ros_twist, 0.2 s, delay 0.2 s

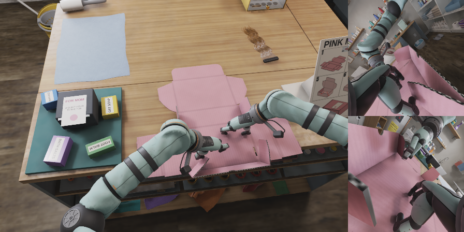R 589 -61 861, 1 0 -100, 13 99 0, 30, tips 13 10 91, 13 70 91, 5 37 63. L 509 43 899, 2 -14 -99, -15 98 -14, 30, tips 13 -10 91, 13 -69 91, 5 -37 63. Base. Camera 223 208 1606, 53 -8 -84, -13 -99 1

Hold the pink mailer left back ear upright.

right_twist: {linear: {x: 0.001, y: 0.002, z: 0.021}, angular: {x: 0.00, y: 0.00, z: 0.00}}
right_gripper: {position: 0.035}
right_thumb: {thumb_x: 0.000, thumb_y: 0.000, thumb_z: 0.000}
right_index: {index_x: 0.000, index_y: 0.000, index_z: 0.000}
right_middle: {middle_x: 0.000, middle_y: 0.000, middle_z: 0.000}
left_twist: {linear: {x: 0.128, y: 0.075, z: 0.118}, angular: {x: 0.21, y: -0.06, z: 0.03}}
left_gripper: {position: 0.030}
left_thumb: {thumb_x: -0.005, thumb_y: 0.000, thumb_z: 0.000}
left_index: {index_x: 0.000, index_y: 0.000, index_z: 0.000}
left_middle: {middle_x: 0.000, middle_y: 0.000, middle_z: 0.000}
cmd_vel: {linear: {x: 0.000, y: 0.000}, angular: {z: 0.00}}
